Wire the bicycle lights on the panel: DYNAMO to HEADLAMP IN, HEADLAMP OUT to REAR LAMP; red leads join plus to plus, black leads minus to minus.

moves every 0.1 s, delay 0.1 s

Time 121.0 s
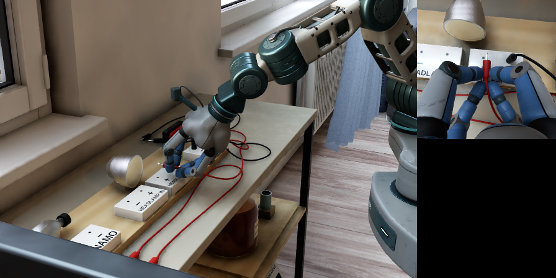C522 R481625525450585517579537549014t500481657i519500658m500514655r488500655e575540534

R496496504497496491500
R496496505497496491500
R495497505497496491500
R495497505497496491500
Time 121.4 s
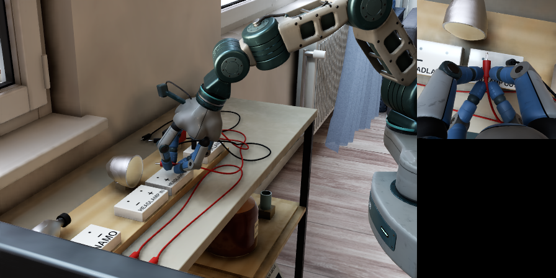C522 R480623527460591511580529553014t500481657i519500658m500514655r488500655e570541537

R495497504498496491500
R495497504498496491500
R495497504498495491500
R496498504498495491500
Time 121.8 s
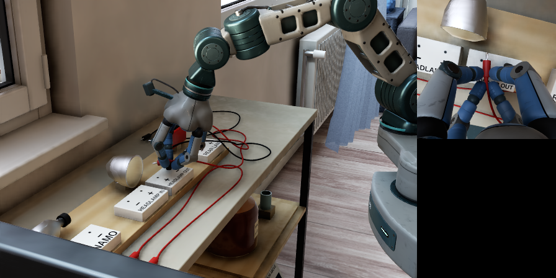C522 R478622528472596505580520557014t500481657i519500658m500514655r488500655e564542540

R496498503499496491500
R496498503499496491500
R496498503499496491500
R497498503499496491500
